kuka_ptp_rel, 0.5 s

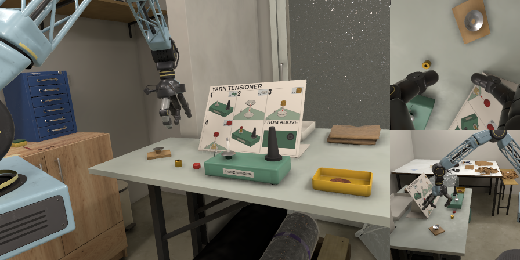R joints -5 38 27 91 -20 56 8, 719 292 144, 0 0 -100, 86 51 0, 57, tips 0 -41 164, 30 123 158, 0 39 167, -30 124 157. Torso joints 497. Camera 43 -577 321, 66 73 -19, 72 -68 -10

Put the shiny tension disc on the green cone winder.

PTP_REL {A1 -8.26, A2 6.25, A3 -1.13, A4 -5.29, A5 -2.11, A6 -0.34, A7 9.64}
GRIP(56.6)
